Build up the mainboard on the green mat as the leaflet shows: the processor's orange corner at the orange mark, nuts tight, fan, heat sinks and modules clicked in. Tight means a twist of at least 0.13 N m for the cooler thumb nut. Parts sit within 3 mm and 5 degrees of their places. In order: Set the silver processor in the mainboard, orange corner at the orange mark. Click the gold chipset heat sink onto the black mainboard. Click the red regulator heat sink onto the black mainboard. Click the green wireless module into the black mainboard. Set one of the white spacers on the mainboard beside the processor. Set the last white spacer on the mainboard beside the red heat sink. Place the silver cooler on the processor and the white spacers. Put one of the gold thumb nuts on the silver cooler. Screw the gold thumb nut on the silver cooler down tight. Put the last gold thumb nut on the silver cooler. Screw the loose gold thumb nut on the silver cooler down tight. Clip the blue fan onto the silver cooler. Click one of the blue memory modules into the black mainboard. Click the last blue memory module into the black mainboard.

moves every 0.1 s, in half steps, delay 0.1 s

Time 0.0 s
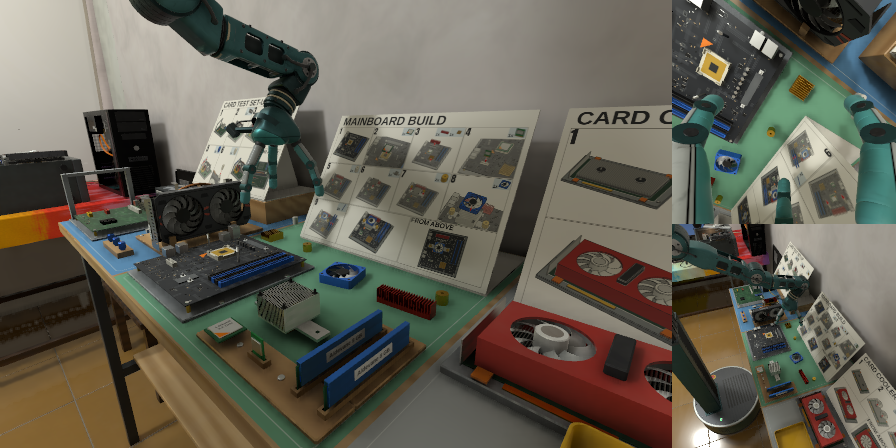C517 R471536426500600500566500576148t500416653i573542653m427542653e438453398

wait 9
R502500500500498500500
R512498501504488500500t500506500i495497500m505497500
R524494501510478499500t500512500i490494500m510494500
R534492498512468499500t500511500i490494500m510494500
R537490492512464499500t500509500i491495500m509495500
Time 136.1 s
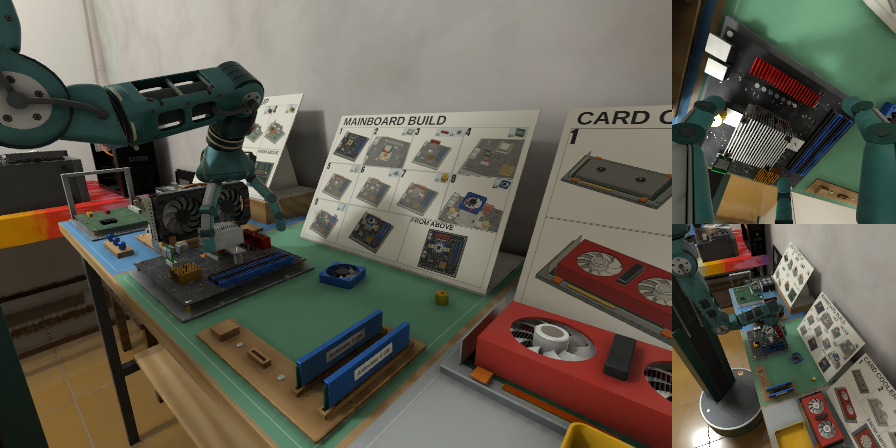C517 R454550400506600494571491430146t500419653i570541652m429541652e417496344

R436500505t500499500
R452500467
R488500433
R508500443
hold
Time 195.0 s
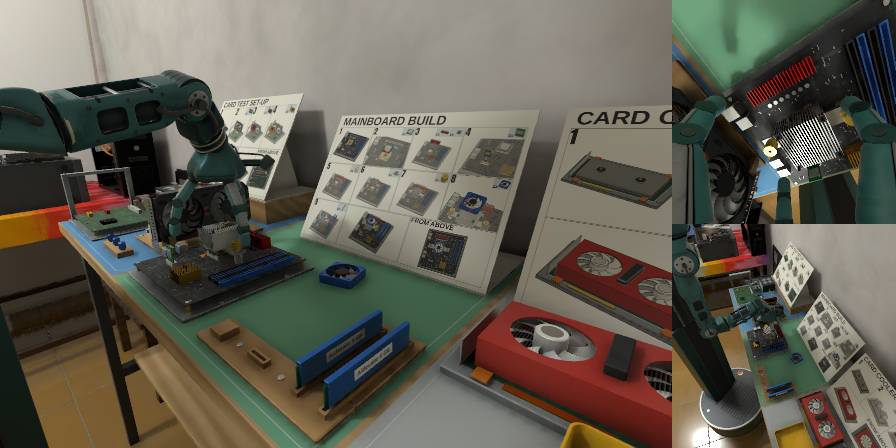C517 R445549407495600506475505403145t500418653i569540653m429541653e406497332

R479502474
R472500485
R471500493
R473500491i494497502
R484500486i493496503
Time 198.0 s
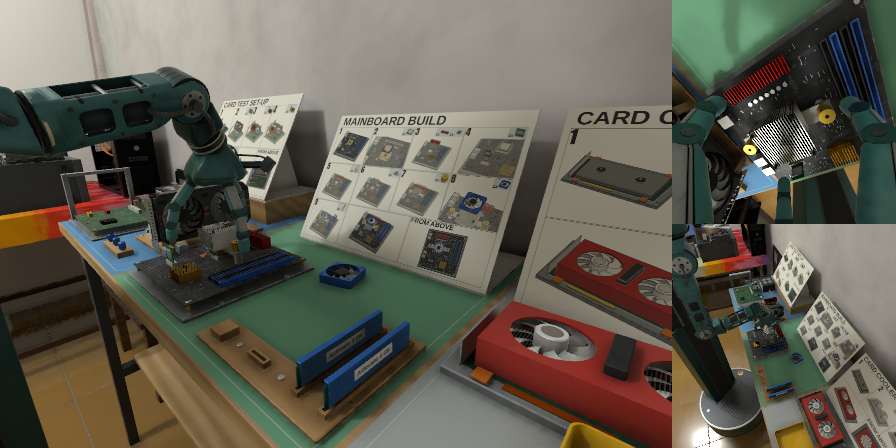C517 R447550402494600506474505403145t500419653i569540653m429541653e404497331

R484498504
R487498477
R493498473
R489502473
R479502476i501501500
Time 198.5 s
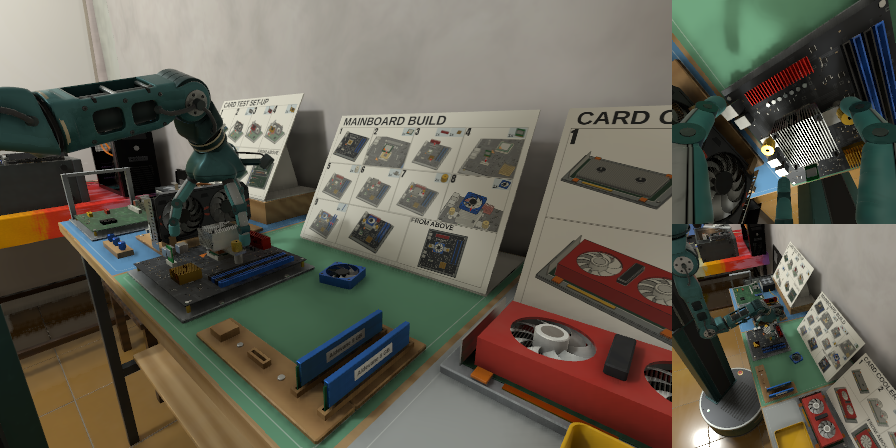C517 R445549406495600507476505403146t500418653i570540652m429541653e405497332

R472500485
R471500493i496498502
R473500491i494496503
R486500485i493496503
R526502485i495497502
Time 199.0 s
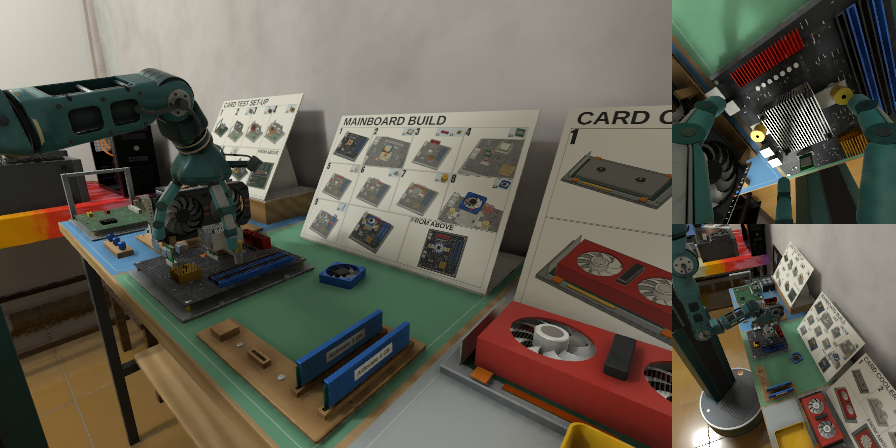C517 R439549402495600506475504403148t500418653i573542652m429541653e402496327

R562500495i499499500
R548500533i501501499
R511500563
R487500546
R484498504
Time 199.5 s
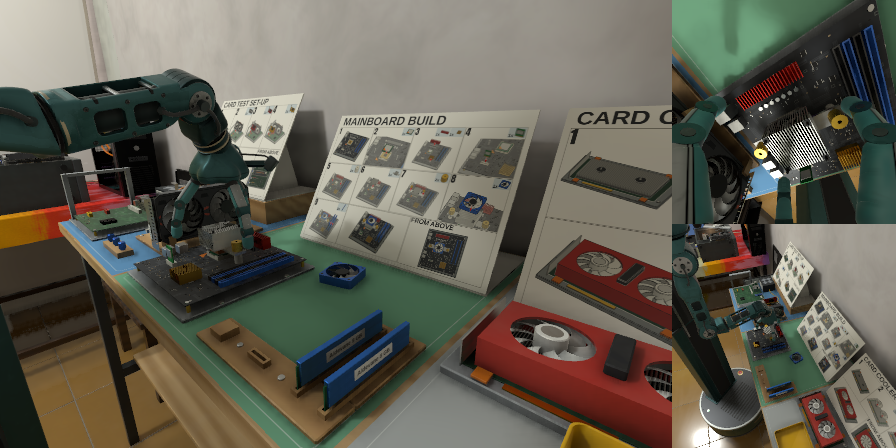C517 R447550407494600506475504403146t500419653i570540653m429541653e406497333

R489500477
R493498473
R489502473
R481502476
R474500487
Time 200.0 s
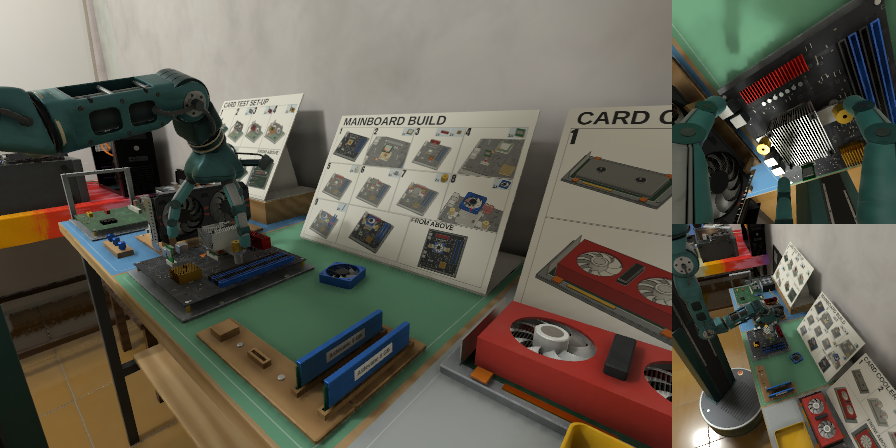C517 R445550405495600506476505403148t500418653i573542651m429541653e404497330

R471500495i496498502
R473500493i495497503
R484500486i493496504
R526500485i496498502
R562500493i499500500
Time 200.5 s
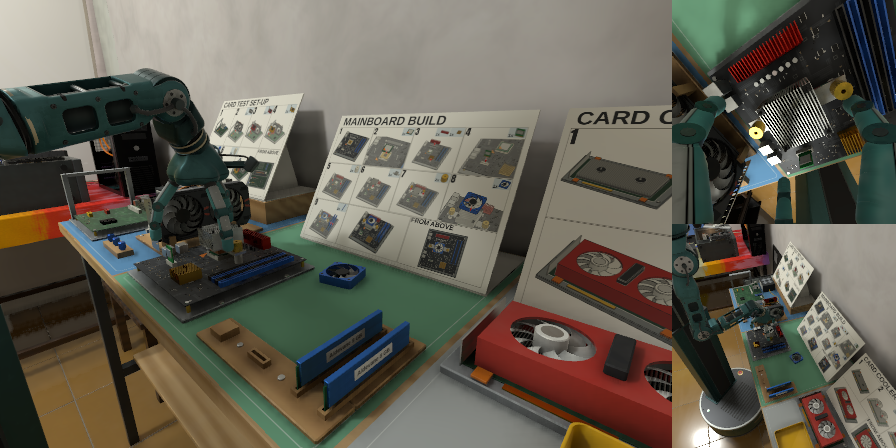C517 R439550401495600506475504403146t500418653i571541653m429541653e402496326

R548500533
R510500565i501501499
R487500546
R484500504
R489498477
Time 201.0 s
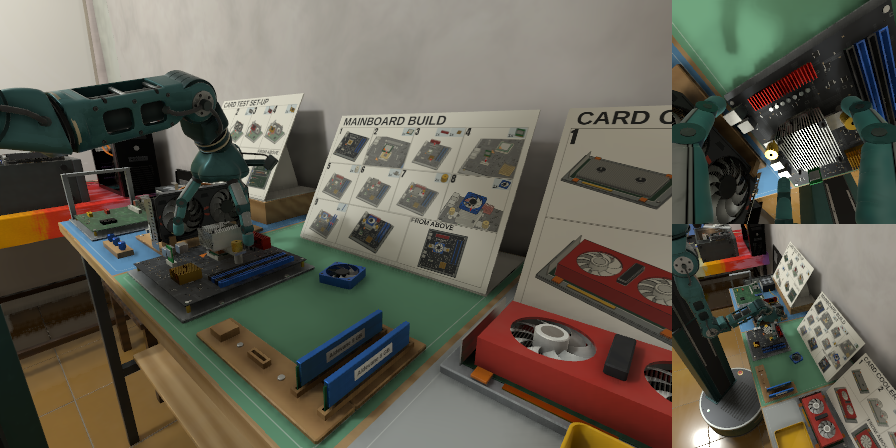C517 R446550408494600506475504403146t500418653i570540653m429541653e407497334

R493498473
R489502473
R481502478
R474500487
R471500493i496498502
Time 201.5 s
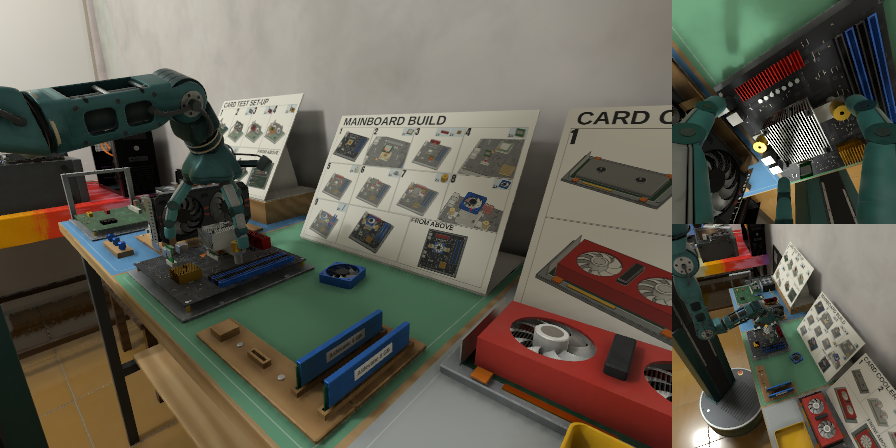C517 R444549404495600506476505403148t500418653i574543651m429541653e404497329

R473500491i494496503
R484500486i492495503
R524502485
R563500487i499500500
R556500494i502501499
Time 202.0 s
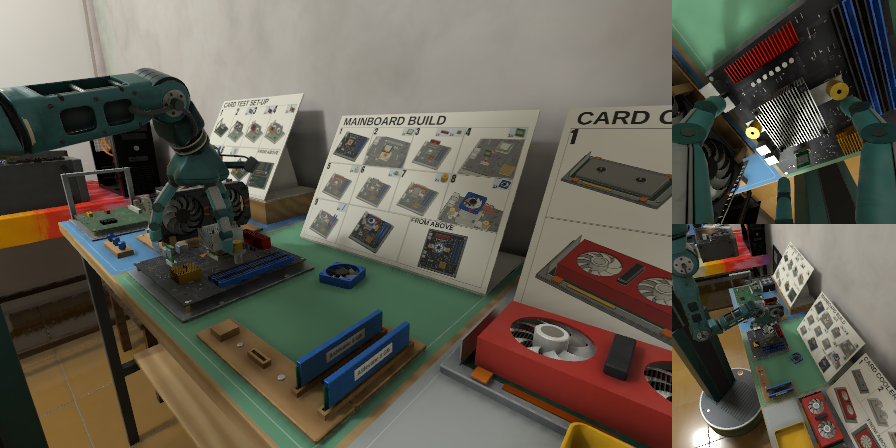C517 R439550401495600506475504403145t500418653i569540653m429541653e401496326

hold
hold
hold
hold
hold
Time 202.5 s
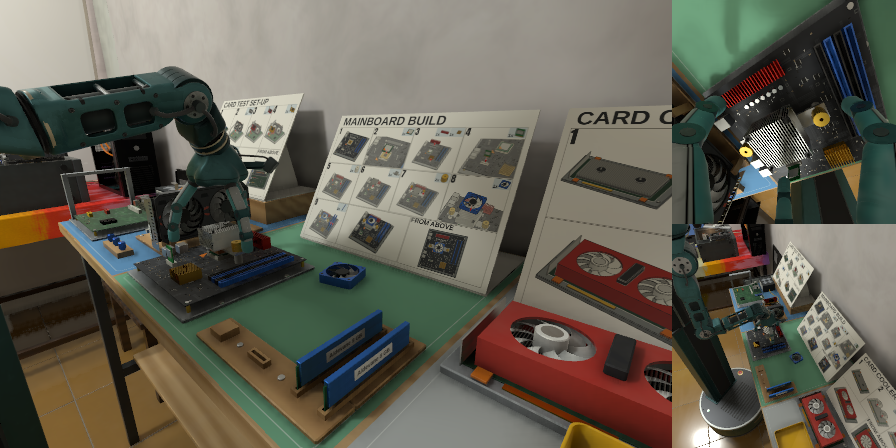C517 R448550400494600506475504403146t500419653i570541652m429541653e403497330

R494500539
R488500570
R485498548
R486498504
R489500477
